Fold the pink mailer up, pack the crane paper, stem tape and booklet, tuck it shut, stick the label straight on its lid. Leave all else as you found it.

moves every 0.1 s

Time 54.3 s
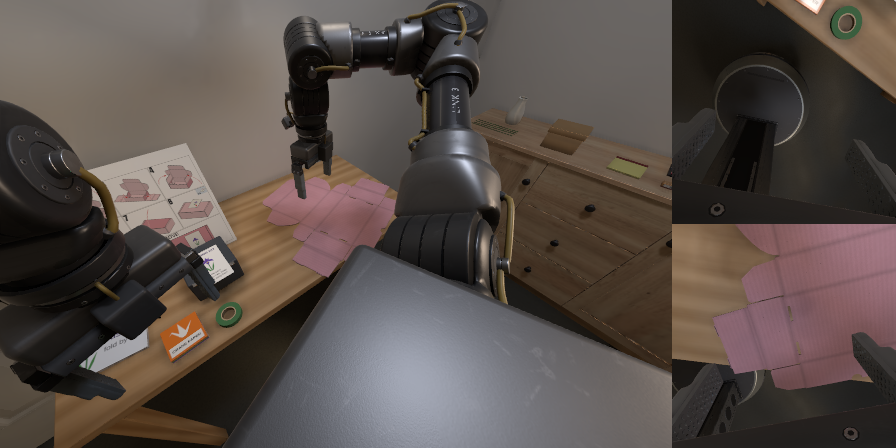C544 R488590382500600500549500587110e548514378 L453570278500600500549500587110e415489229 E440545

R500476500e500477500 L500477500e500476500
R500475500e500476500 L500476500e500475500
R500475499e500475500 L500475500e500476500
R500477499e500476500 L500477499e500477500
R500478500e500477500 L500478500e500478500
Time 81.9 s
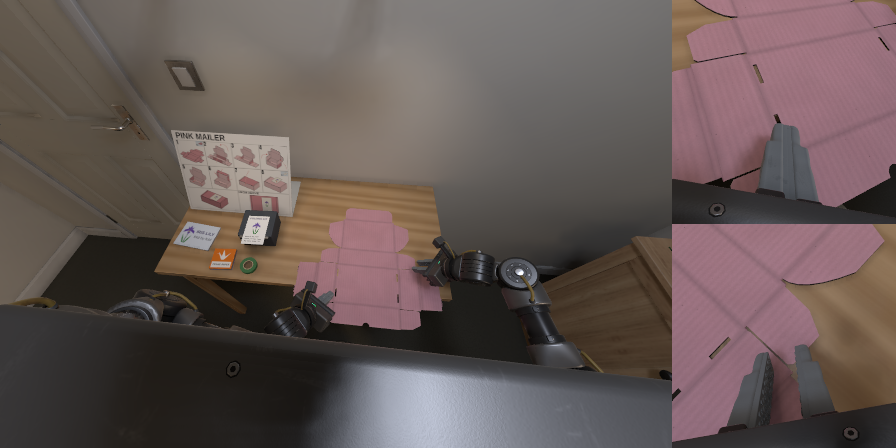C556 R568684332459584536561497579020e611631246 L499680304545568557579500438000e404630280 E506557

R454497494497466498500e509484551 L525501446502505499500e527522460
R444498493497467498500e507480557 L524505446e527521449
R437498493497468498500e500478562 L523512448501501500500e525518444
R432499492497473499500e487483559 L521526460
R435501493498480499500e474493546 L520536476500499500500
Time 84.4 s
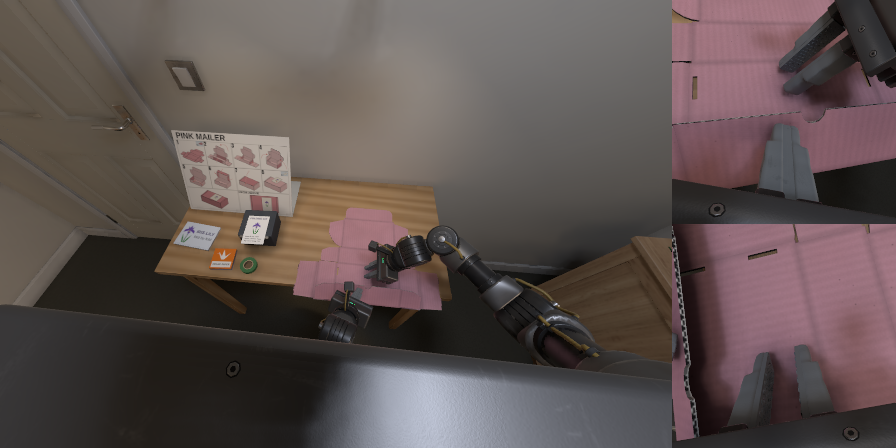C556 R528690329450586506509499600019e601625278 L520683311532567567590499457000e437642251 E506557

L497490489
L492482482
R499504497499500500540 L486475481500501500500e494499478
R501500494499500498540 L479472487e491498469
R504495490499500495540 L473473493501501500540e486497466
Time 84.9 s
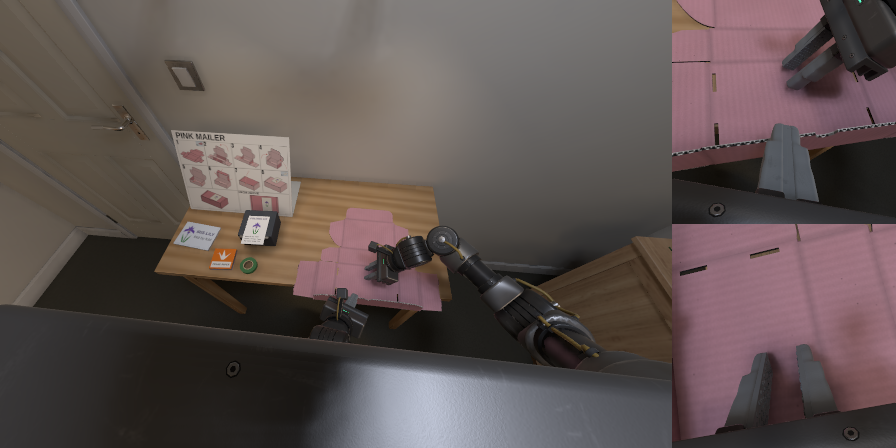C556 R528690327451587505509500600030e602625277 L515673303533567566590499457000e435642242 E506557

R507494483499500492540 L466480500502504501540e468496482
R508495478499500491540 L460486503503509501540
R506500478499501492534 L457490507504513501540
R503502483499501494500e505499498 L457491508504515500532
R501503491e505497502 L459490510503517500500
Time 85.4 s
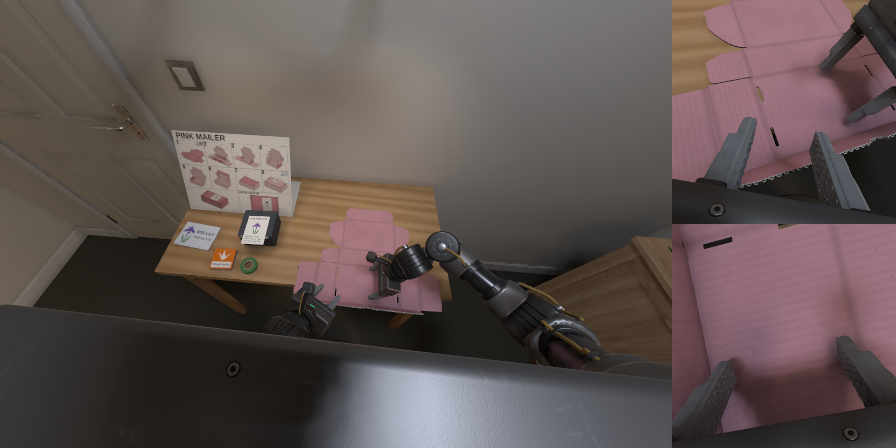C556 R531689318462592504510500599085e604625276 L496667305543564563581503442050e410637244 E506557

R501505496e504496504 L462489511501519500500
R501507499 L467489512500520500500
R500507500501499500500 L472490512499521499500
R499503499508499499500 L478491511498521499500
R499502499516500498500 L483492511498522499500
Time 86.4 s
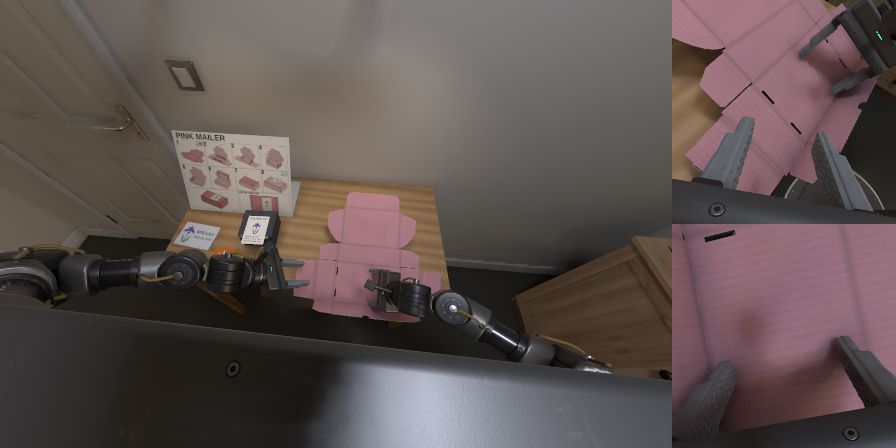C556 R530688317465584542508458590085e612629252 L480659316574562524534496406050e368597289 E506557

R499501498527501498500 L504495515492514491500
R500501498529501498500e482512451 L506496516490515489500
R501501499531502497500 L507496517489515488500
R502501499531502497500 L507496517489514488500
R502501499531502496500 L508495516490513488500
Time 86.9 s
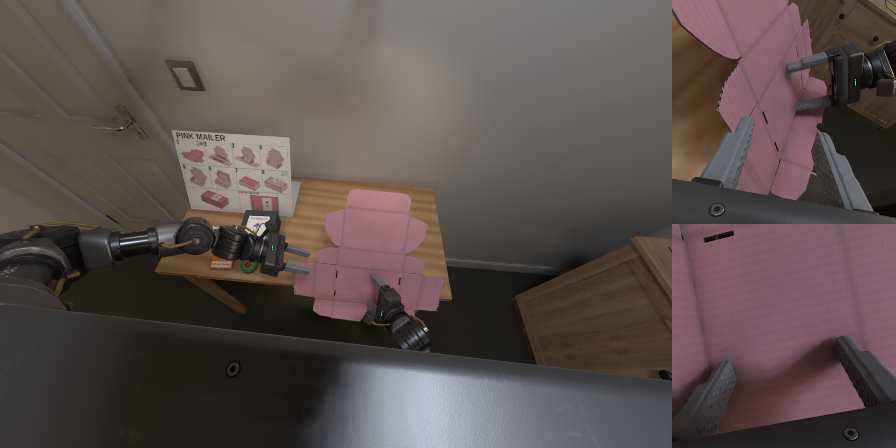C556 R530687315468553579506418558085e606634230 L483656323588548494506476403050e373594299 E506557

R502501500529501497500 L508496515490512489500
R502501501524501497500 L508498513492510491500
R502501502517501498500 L506498509495507494500
R502501503509501498500 L503500504497503497500
R501500504504500499500 L501500502
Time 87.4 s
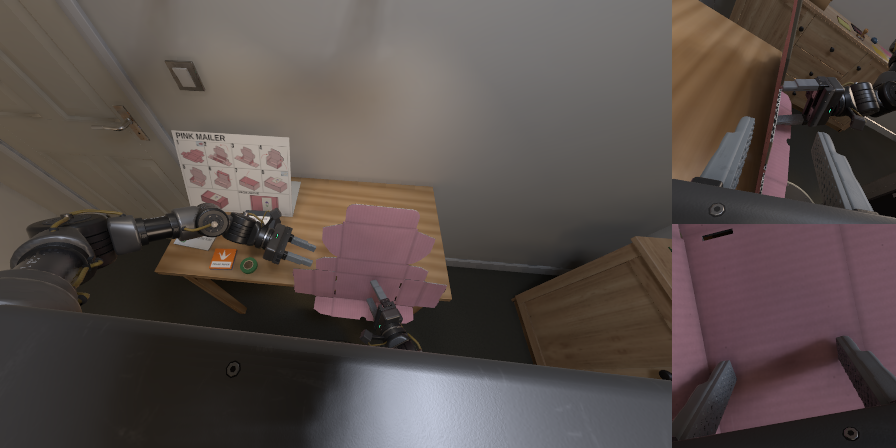C556 R530687313470529591504405531085e598636223 L485655327591536479491466406050e380595306 E506557

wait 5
L500501501
hold
hold
hold
L515505499500500500480
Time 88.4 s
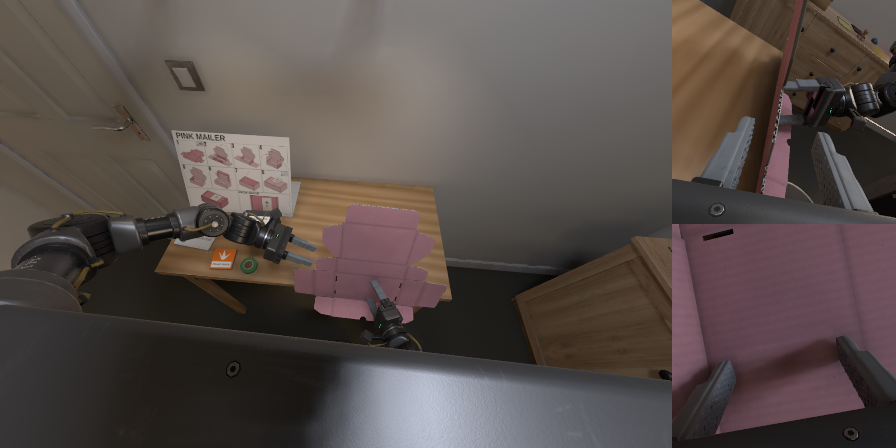C556 R530687313470529591504405531085e598636223 L486655328591536479491466406050e381595306 E506557

L532510497e521512510
L547512495
L551512496
L541509496
L527505498
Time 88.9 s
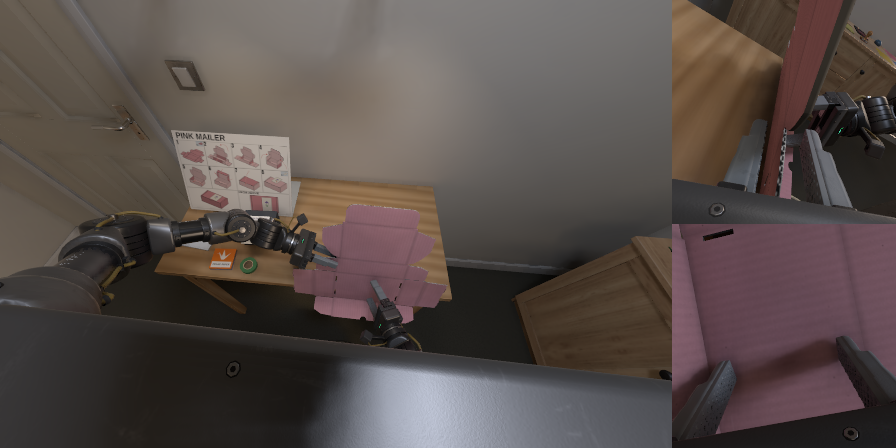C556 R530687313470529591504405531085e598636223 L505660326591536478491466406030e394603311 E506557

L512502499
hold
hold
L500500501500500500470
hold
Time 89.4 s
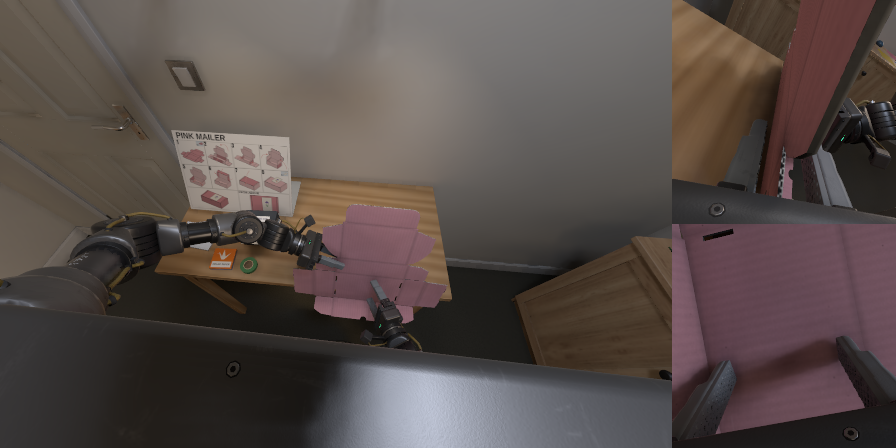C556 R530687313470529591504405531085e598636223 L508660325591536479491466406030e396604311 E506557

hold
hold
hold
hold
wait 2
R502501506493501500500 L500502505502500500500
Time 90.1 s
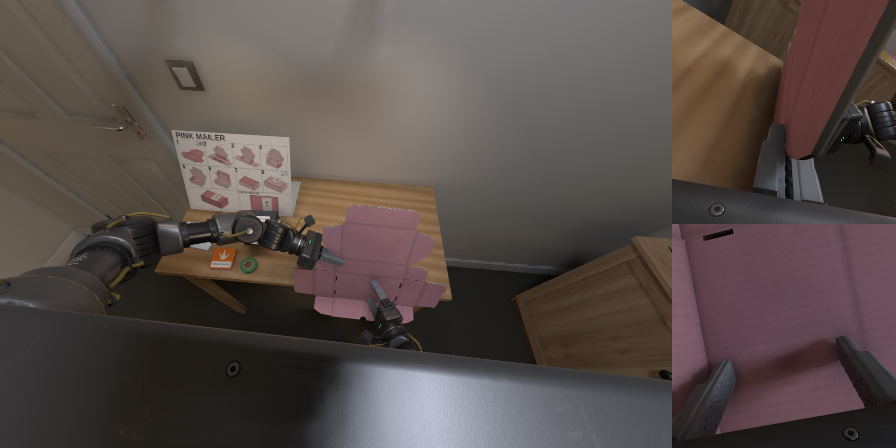C556 R530687313470529591504405531085e598636223 L508660325591536479491466406002e396604311 E506557

R502501508485501501500 L501505511504500500500
R502502509477500502500 L501507515506500500500
R501502510473500503500e519494523 L502510517508500499500
R501503510471500503500e519494530 L502512517509500499500
R501504509471500503500e518493535 L502514516509500499500
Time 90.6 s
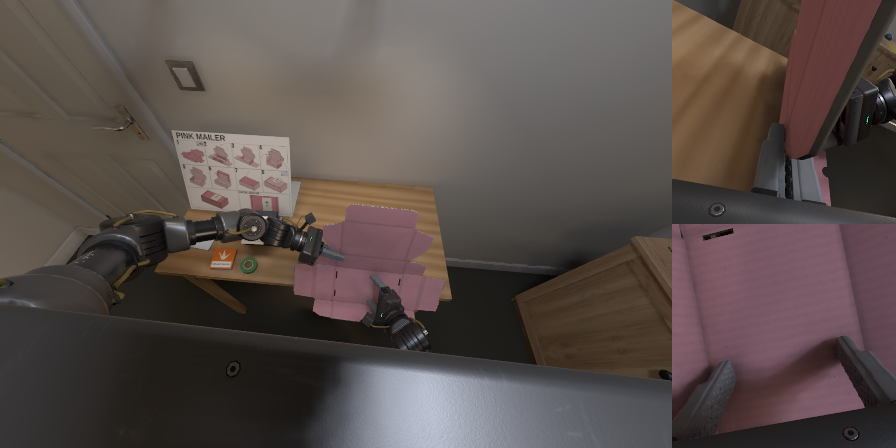C556 R530688315468559575507423563085e606634230 L508664331591536481490475404002e399605313 E506557

R501504509472500502500 L502515515509500500500
R500505509472500502500e516490549 L502516513509499500500
R500505508473500502500e513488558 L502517511509499500500
R501506507475500502500e507486564 L501518509508499500500
R502507507475500502500e496487563 L501520508508499500500
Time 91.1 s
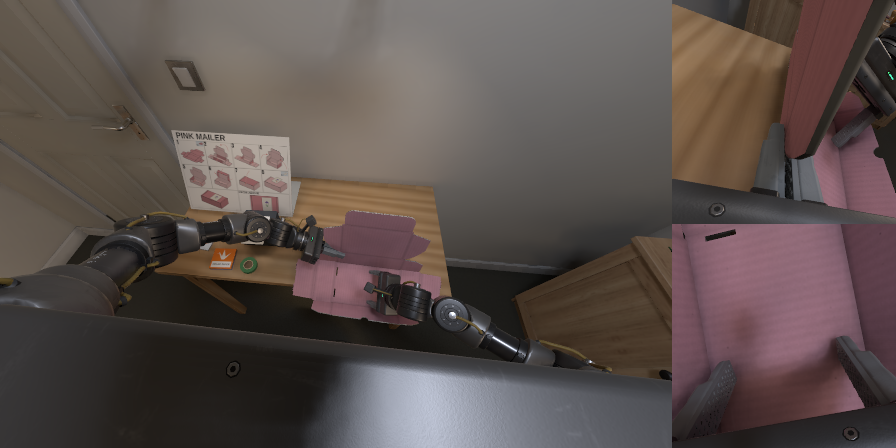C556 R530689316465584541510459591085e613629253 L509671336592537485489488401003e404607313 E506557

R502508507473500502500 L501522506509499500500
R503508507473500501500 L501522505508499500500
R503508506477499501500 L501520503507498501500
R502507504485499500500 L500515502505498501500
R502505503493500500500
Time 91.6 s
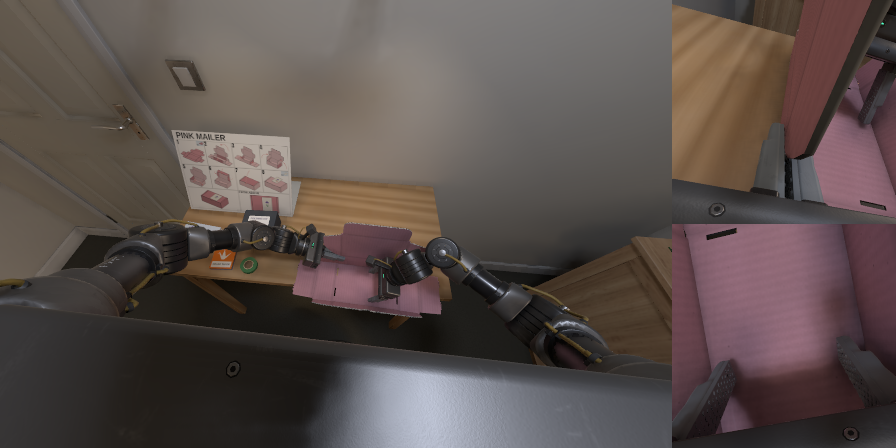C556 R531690317462592505510499600085e606624276 L509679337593536489489498401003e408611311 E506557

L501503501502499502500
hold
hold
R503488501e505494506
R506471500e516482516
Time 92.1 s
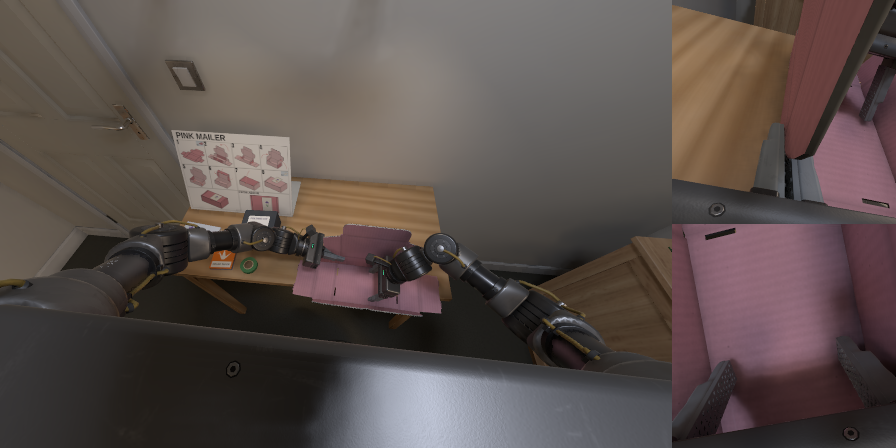C556 R531689318462593504510500599085e605623277 L509680338593536490489499401003e408611311 E506557

R517453498501504501500e536466520
R532451492501508503524e554456511
R548463485501516506500e566462478
R559479479502522509500e569471445
R563493471502523509500e564476422
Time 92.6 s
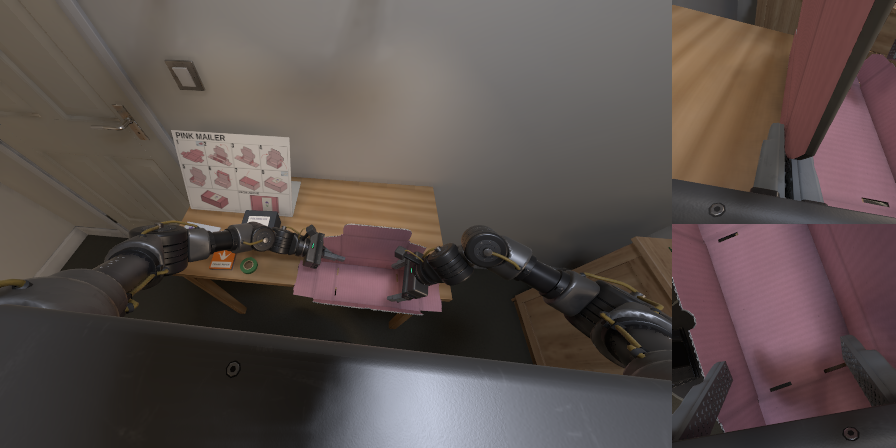C556 R547671313458590513529499596099e630608273 L509680338593536490490499401002e408611310 E506557

R561502468502520508500
R545521470501512505500
R529539475
R513543485
R505533495501501500500
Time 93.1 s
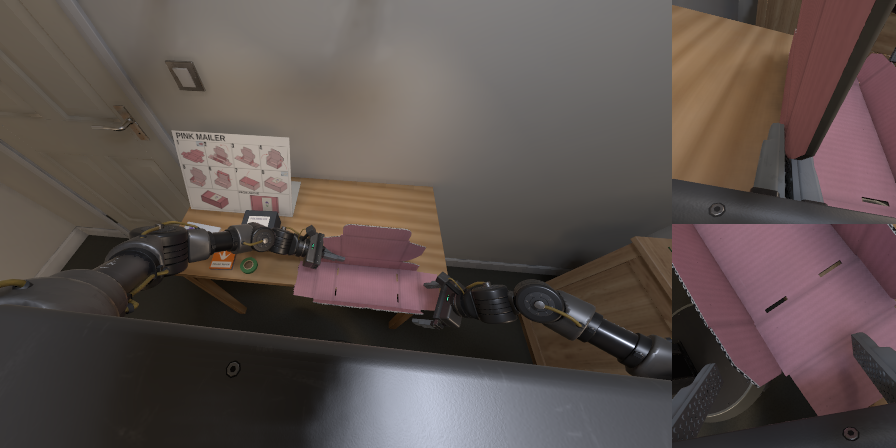C556 R567683301455587523546500589109e643603246 L509680338593536491490500401002e408611311 E506557

R502518507501502500500
R502507517500504500500
R503500528500505500500
R503500535500506500500
R503500538500505500500
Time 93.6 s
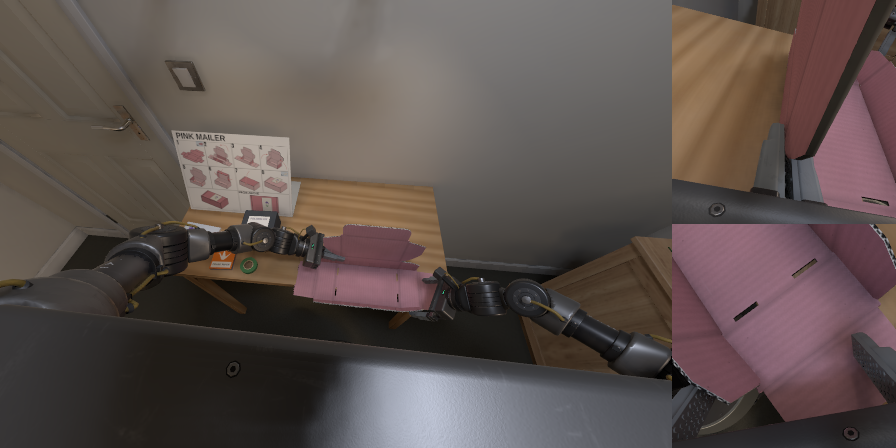C556 R568687309457586526551500586109e640607249 L509680338593536491490500400002e408611311 E506557

R501500537
R496499527500493499500
R490499515500482500489
R487500504500476500500
R487500499500476500475
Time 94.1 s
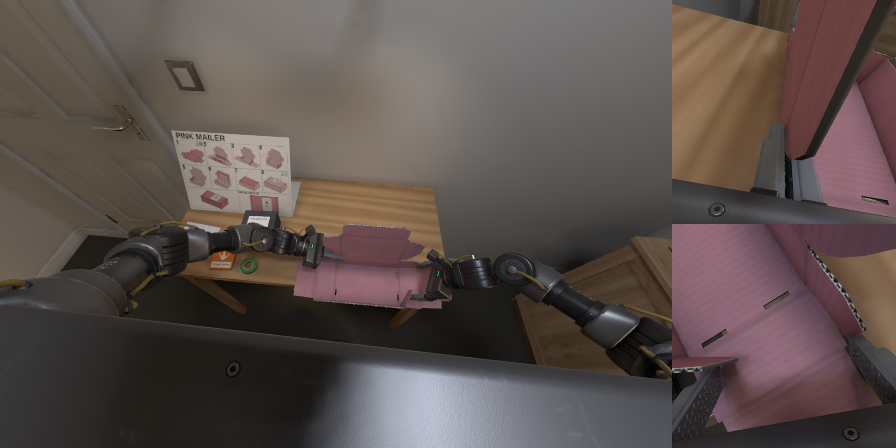C556 R567687320454587519537500593099e636608261 L508680338593536491491500400002e407611310 E506557

R484500492500480501500
R484500490500485502488
R484500489500489502500
R486500490500491502488
R489500490500493502500
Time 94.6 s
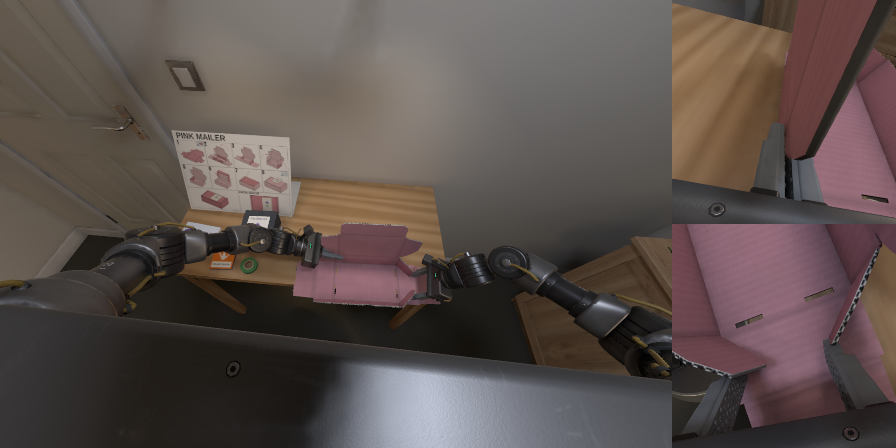C556 R563687316452587509518500598060e635607265 L508680339593536493493500400003e406611310 E506557

R493500489500495502485
R491500491500496501500
R488500493500497501495
R477500497
R468500501
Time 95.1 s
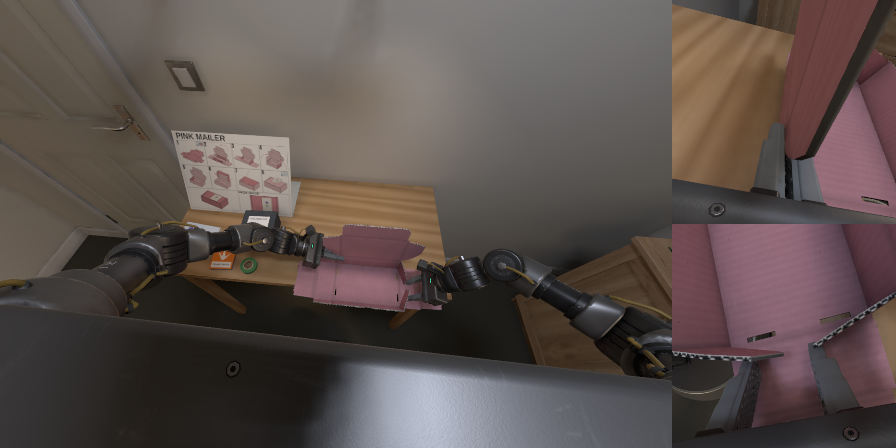C556 R558687312450587506513500599041e633609265 L508680338593536491490500400002e407611311 E506557

R464500504
R467500506500500500520
R477500505
R488500504500500500540
R496500504
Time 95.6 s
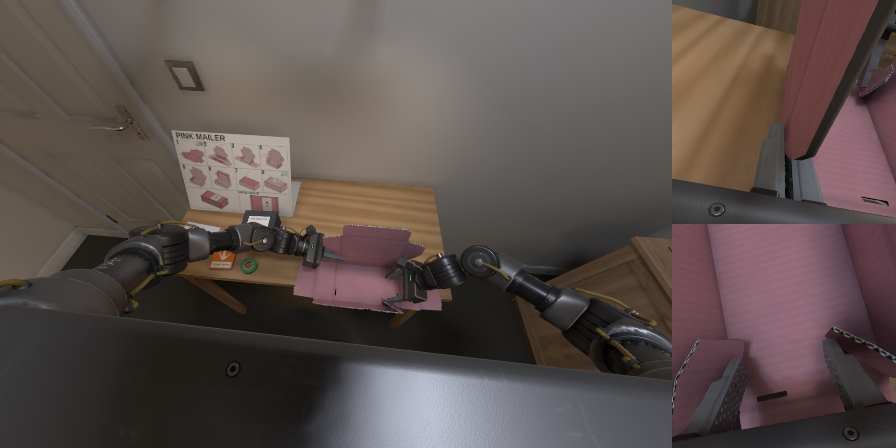C556 R545687314451587506512500599071e625614270 L509680338593536491490500400002e408611310 E506557

R499501504500500500521
R499501504
hold
R500500502
hold
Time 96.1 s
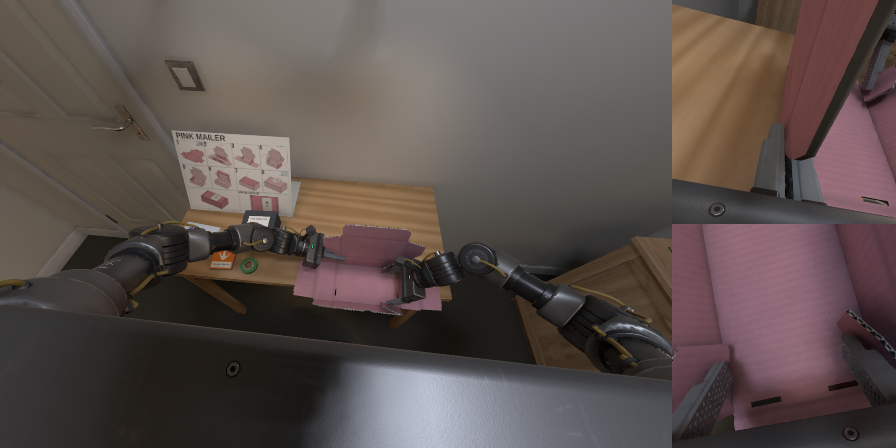C556 R545687315451587506512500599092e624614272 L509680338593536491490500400002e407611311 E506557

R500500501
hold
hold
hold
hold
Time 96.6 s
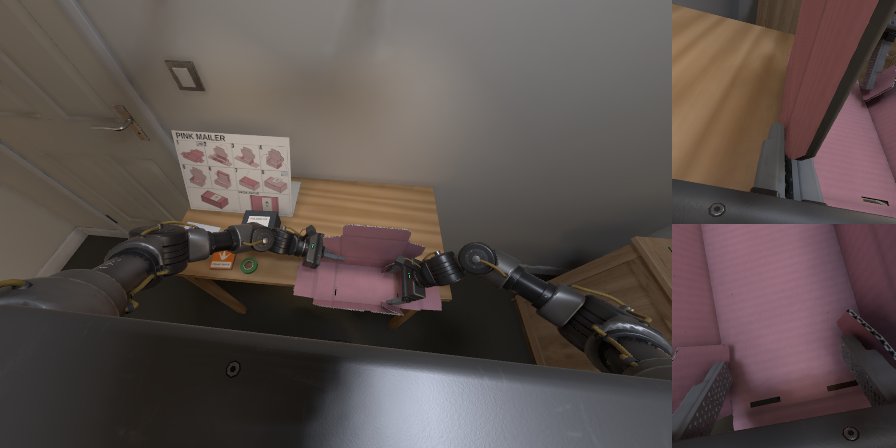C556 R545687315451587506512500599092e624614272 L509680338593536491490500400002e407611311 E506557

hold
hold
hold
hold
hold
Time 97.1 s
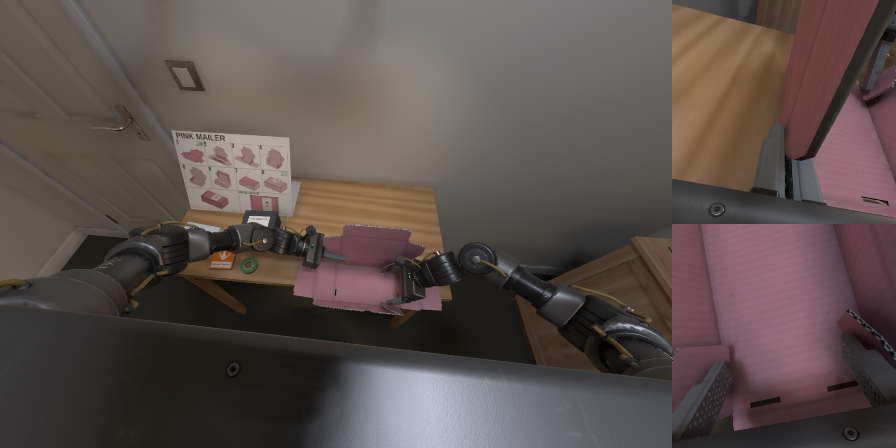C556 R545687315451587506512500599092e624614272 L509680338593536491490500400002e407611311 E506557

hold
hold
hold
hold
hold
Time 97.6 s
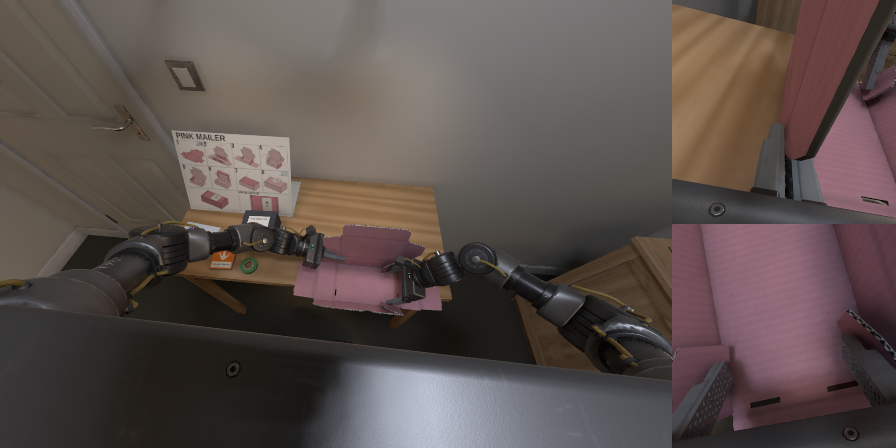C556 R545687315451587506512500599092e624614272 L509680338593536491490500400002e407611311 E506557

hold
hold
hold
hold
hold
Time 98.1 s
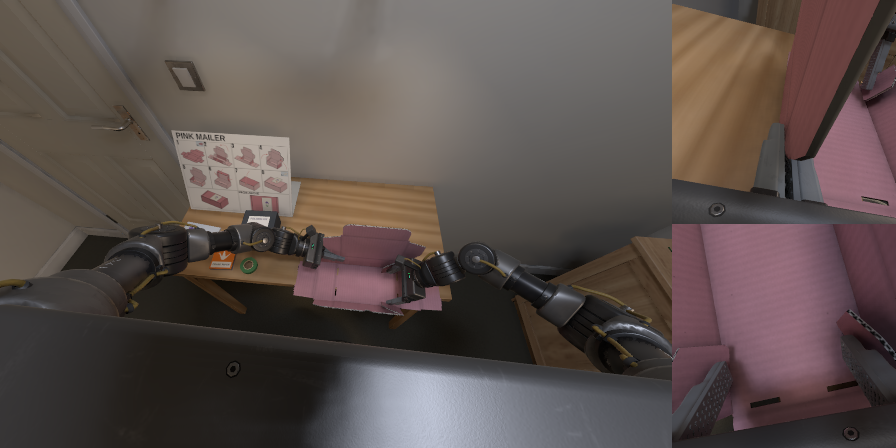C556 R545687315451587506512500599092e624614272 L509680338593536491490500400002e407611311 E506557

hold
hold
hold
hold
hold
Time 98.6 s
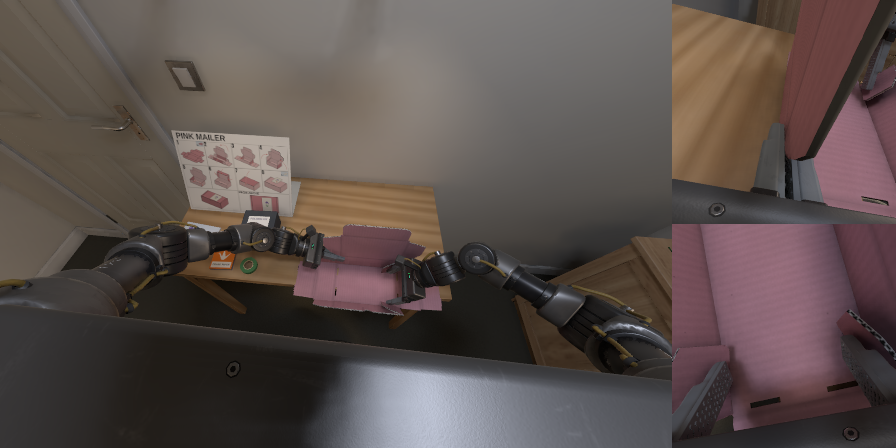C556 R545687315451587506512500599092e624614272 L509680338593536491490500400002e407611311 E506557

hold
hold
hold
hold
hold
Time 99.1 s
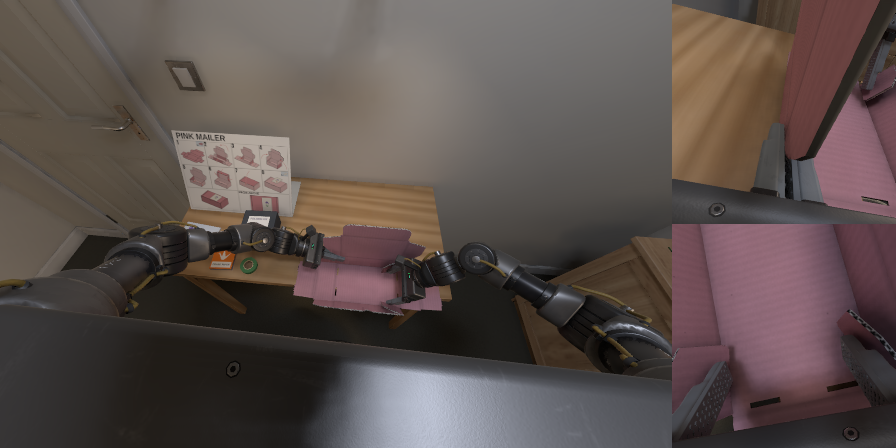C556 R545687315451587506512500599092e624614272 L509680338593536491490500400002e407611311 E506557

hold
R500498500500500501460
R501485502500499500490
R504469502500499500460
R513457499501501501462e523478502
R524458489502504503500
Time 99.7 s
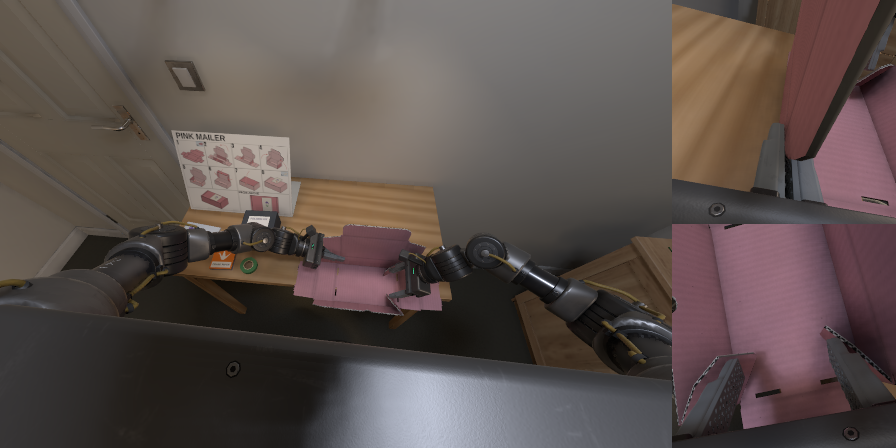C556 R547677316450586506512499599063e629609273 L509680338593536491490499400002e408611310 E506557

R535471476505512507500
R541487464507519511510
R541497462508525514500
R536500468509527515500
R530504476509528515500
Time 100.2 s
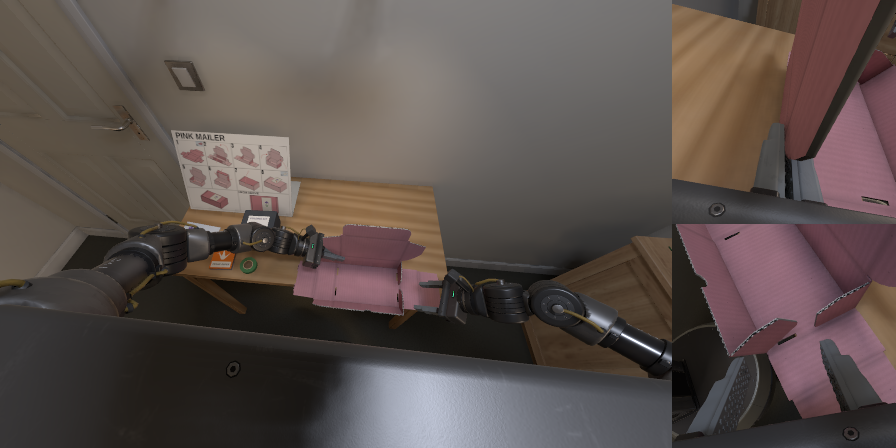C556 R562669303443577528537495593060e648597241 L508680338593536491490500400002e407611311 E506557

R528510478509528514500
R527514480509528514500
R527518481510528514500
R526521483510529515500
R524522485510528514500
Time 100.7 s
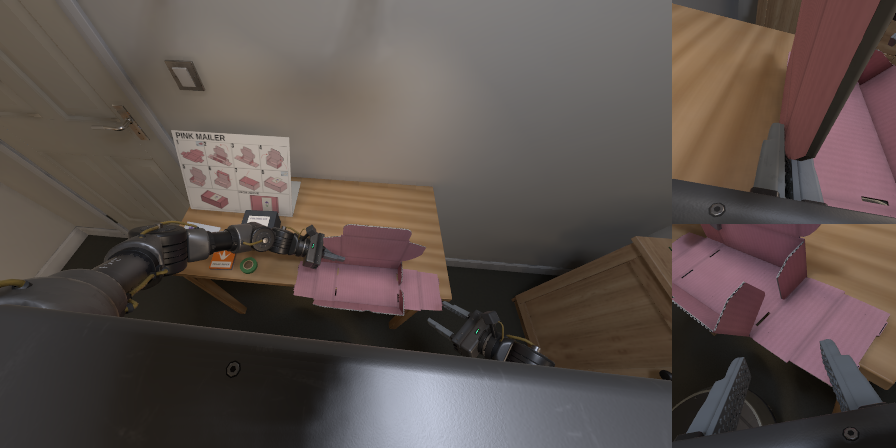C556 R576676293448555566578498562060e646596215 L509680338593536491490499400002e407611311 E506557

R523524489509528515500
R522526493509528515500
R523532497509528516500
R522537500510527516500
R518540508510525517500
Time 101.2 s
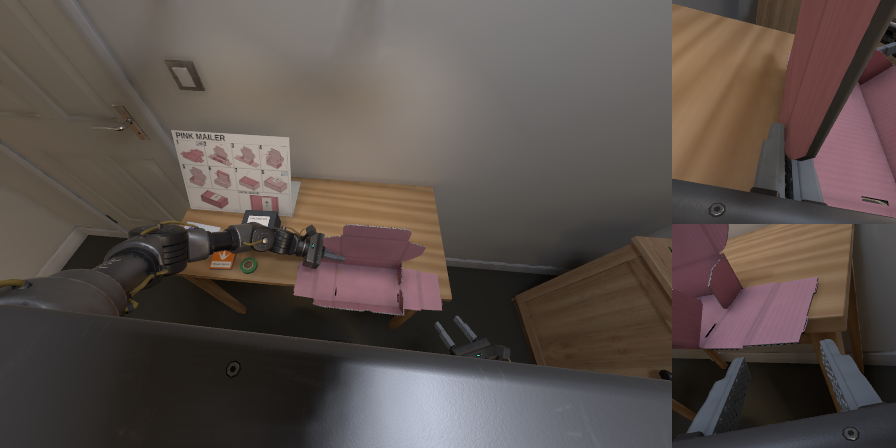C556 R586689290472532591596515524060e626613199 L509680338593536491490500400002e407611311 E506557

R512537517510522518500
R508529530508518516500
R505517538507514514500
R503490530504508509500e489510513
R500466514503504508500e514491494
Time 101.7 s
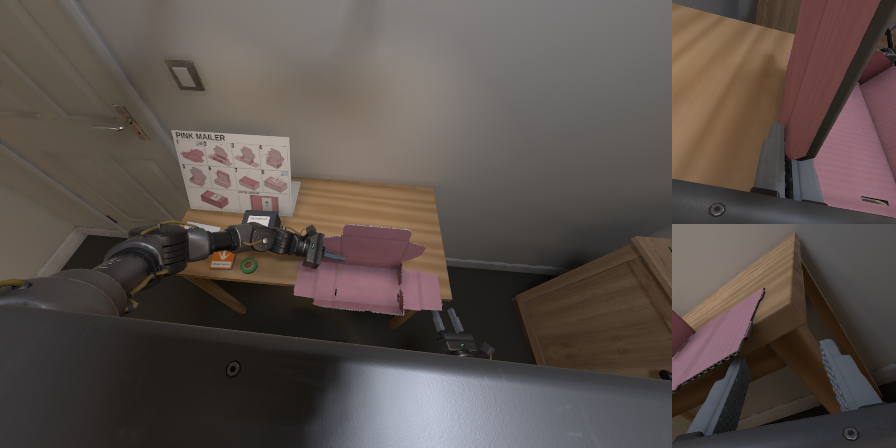C556 R590699303492515599593538502060e603630205 L509680337593536491490499400002e407611310 E506557

R494455503504502513500e518484483
R485459502506502521500
R477466504507503526500
R472472505507505528503
R466477506506506528500
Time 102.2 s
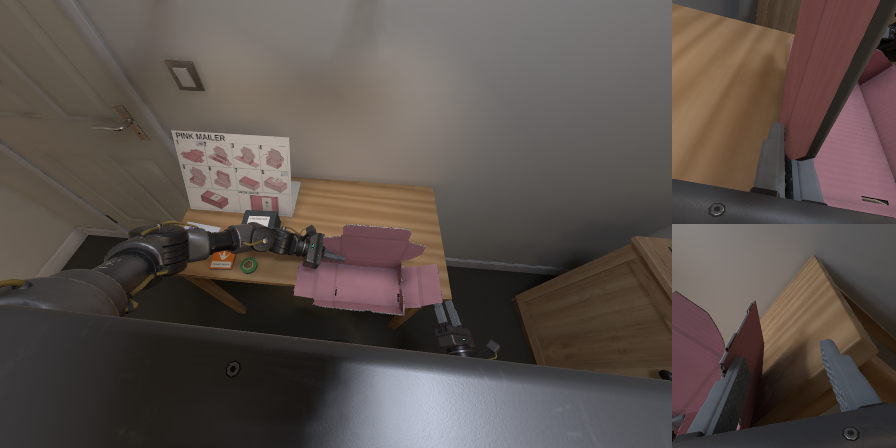C556 R584682304493506600578562502060e603627198 L509680338593536491490500400002e407611311 E506557

R462481506504507527500
R456485508503507526500
R452487509501507525500
R456492508500506519500
R467496506498504512500
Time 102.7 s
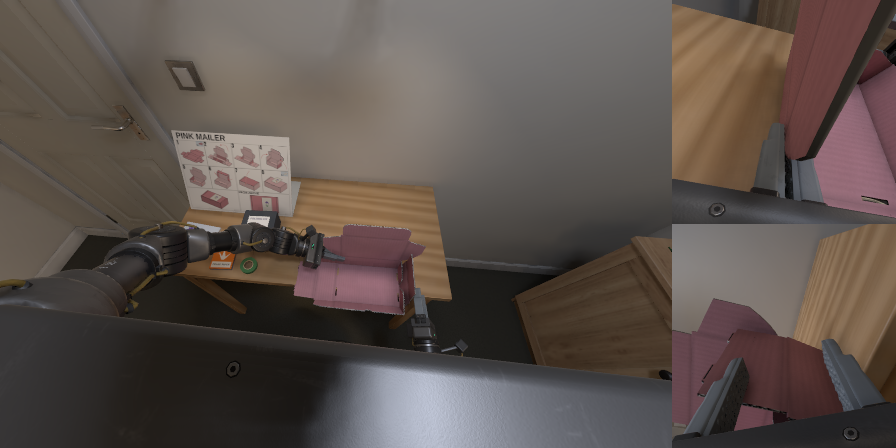C556 R562673308505500600542591498063e583632195 L509680338593536491490500400002e407611310 E506557

R482499503499502506500
R493499502
hold
R499500501
hold
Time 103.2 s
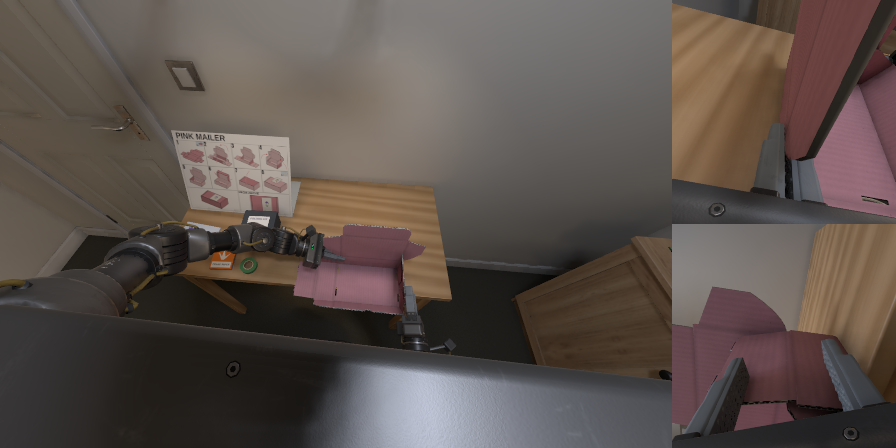C556 R558673308507501600537593496063e578632195 L509680338593536491490499400002e407611311 E506557

R497500502499500495503
R493500505498500488500
R490500511498500480505e499506513
R490501520498500477500
R491501527498500475500
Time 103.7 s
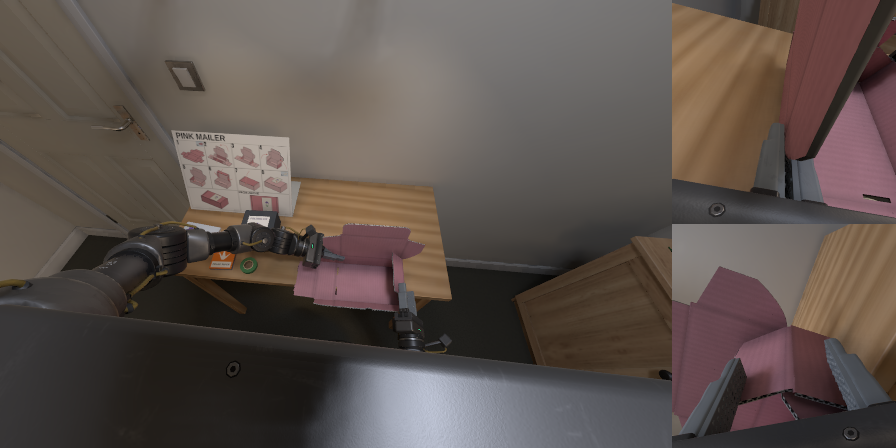C556 R555673312507502600556583495067e578634199 L508680339593536492492500400002e407611310 E506557

R493503530497500476500
R494504525496500473490
R494504516496500468500
R494505508494499465483
R496507504491498466500
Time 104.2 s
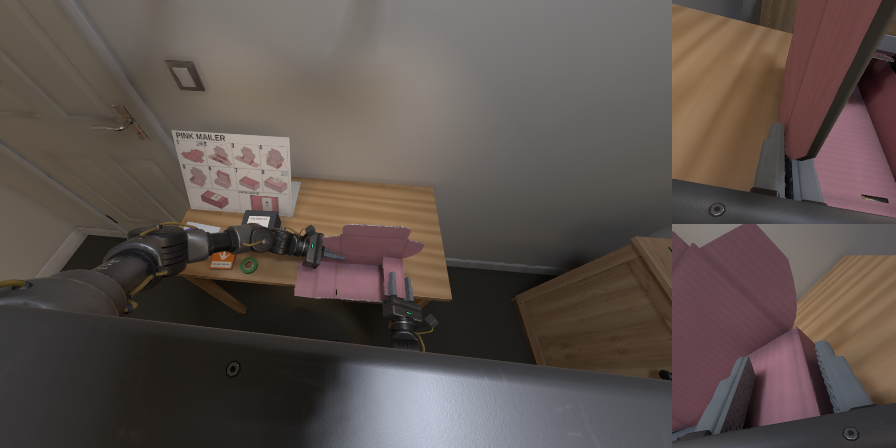C556 R552674321508503600588548492051e577638208 L509680338593536492492500400003e407611310 E506557

R496510503485496470495
R498514501477495476500e518499504
R500518500469495481492
R504521497465496485500
R506519494471497490490
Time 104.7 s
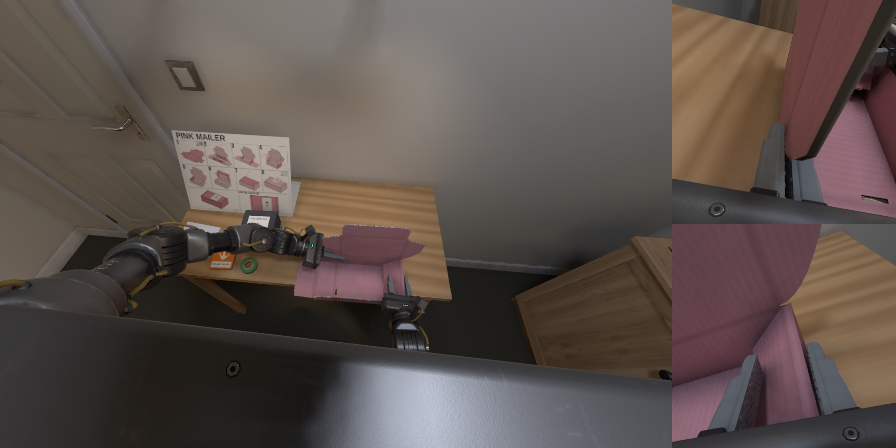C556 R551680321507537593599506490038e583637210 L508680338593536492491500400002e407611310 E506557

R510511495484499494490
R510504496490500498496
R508501497487501501500
R504500497484501502500
R502501497485501501500
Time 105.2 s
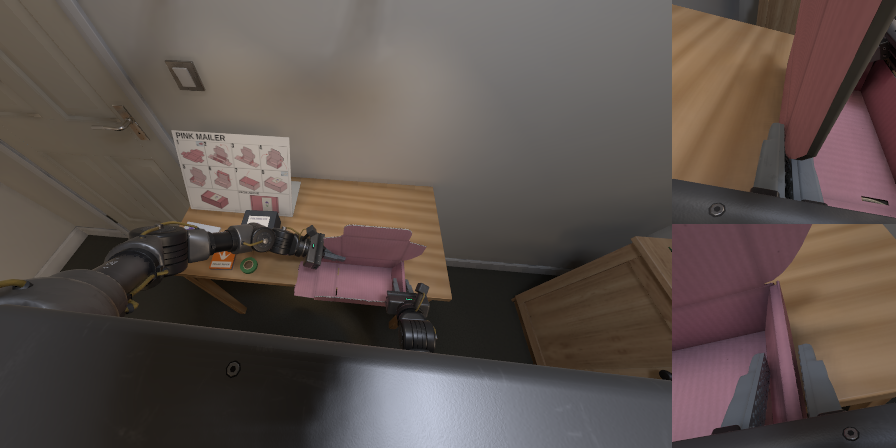C556 R554683319507560580600500491026e585637211 L509680338593536491490500400002e407611310 E506557

R501501498490501501474
hold
R503502499
hold
hold
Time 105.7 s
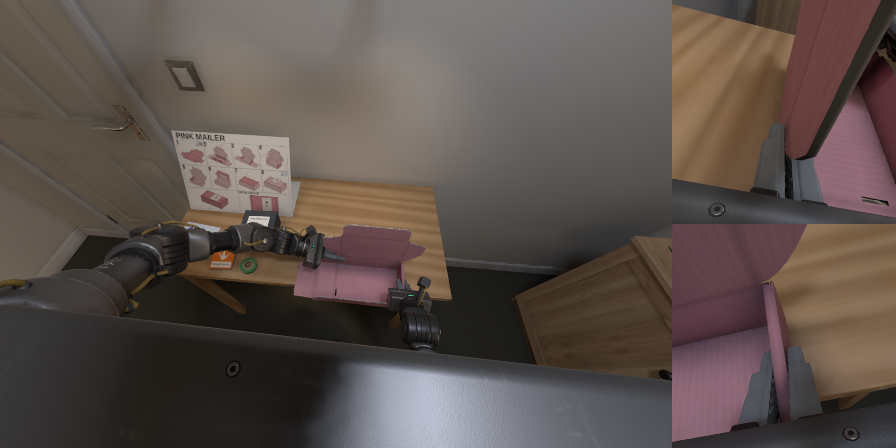C556 R554683319507566575599501490009e584638213 L509680338593536491490500401002e407611311 E506557

hold
hold
hold
R499503500499500500500 L497501502501500502540
L494501502501500503540
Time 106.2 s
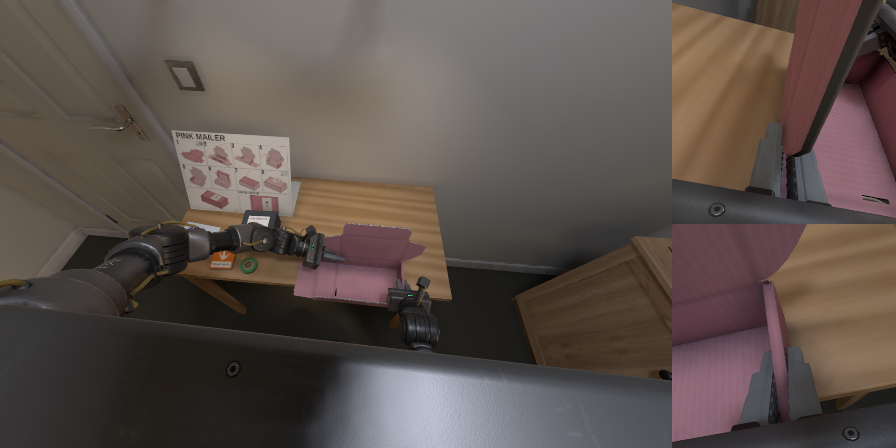C556 R554683318507566575600500490009e584638212 L508680338592537491490500400014e407611311 E506557

L484503502501500506540
L473506501502499510540
L459509499502498516540
L450510494502496520540
L447507486501495522540e459475495
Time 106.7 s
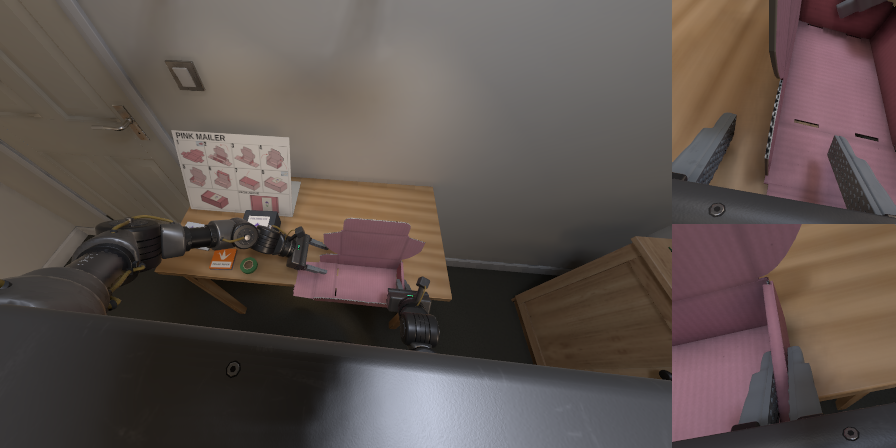C556 R554683318507566575600500490009e584638212 L494683337584554494493501400078e396605310 E506557

L449506475500494522531e460477491
L464504463499490522500e467485486
L479504453498486522500e478497483
L496504451498482521500e494508487
L507504458498480518500e510515494
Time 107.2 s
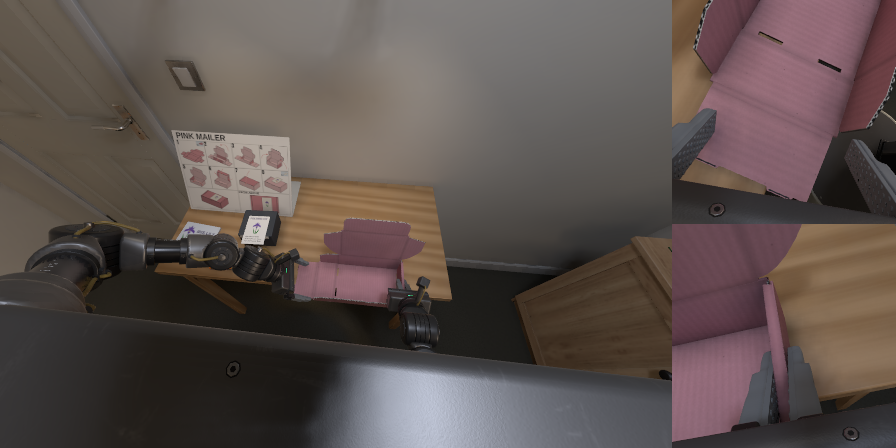C556 R554683319507566575600500490009e584638212 L479685317556582508515499401109e383600304 E506557

L518503474499485512500e521517503
L524502490499492506500e525515508
L519501507499496502500
L510501518499496501500
L504500529500494501500
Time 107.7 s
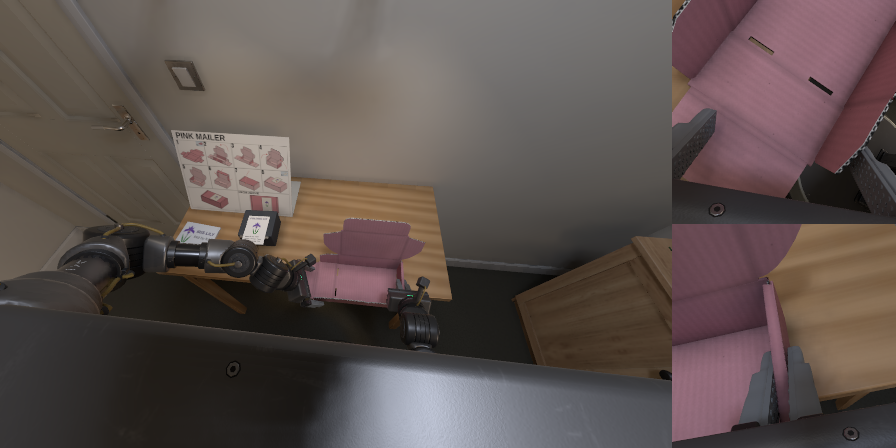C556 R554682318507566575600500490009e584638212 L487686316548587514529500404109e391605306 E506557

L505500534500495500500
L509500535500498500500
L511500531500504500497
L514500518500515500500
L513500505500524500482
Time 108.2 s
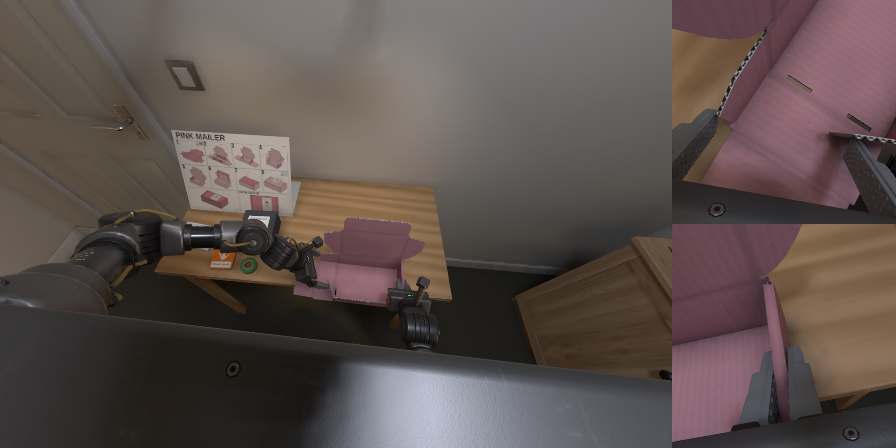C556 R554682318508566575599500490009e583638212 L491686329549587510520499402100e398603313 E506557

L511500496500524500500e516489517
L507500492500519500486
L506500488500513500500
L503501487500508500488
L502500487500505500500
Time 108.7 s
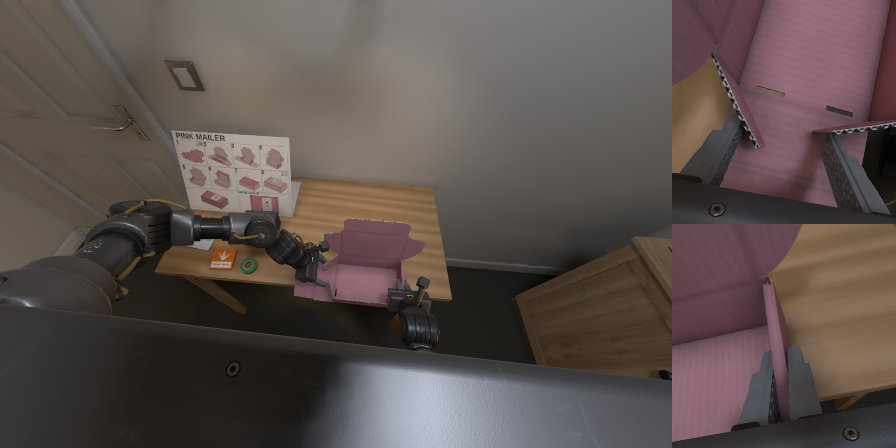C556 R554683318507566575600500490009e584638212 L494686325550587497495500400067e403600318 E506557

L500500487500504500483
L500500487500503500500
L503501488500503500489
L514501491
L526500494500501500497
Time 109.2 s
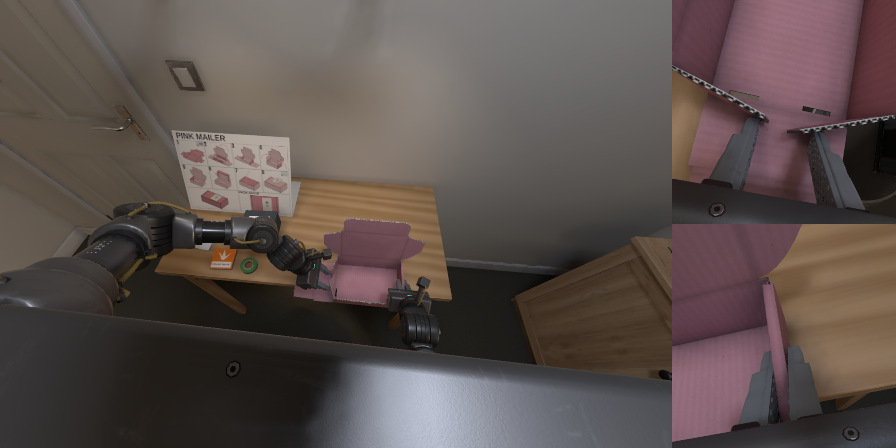C556 R555683318507566575600500490009e584638212 L497686319549587495490500400039e404602317 E506557

L536500496
L537500497500500500517
L529500499e526504507
L518499501500500500538
L509500504
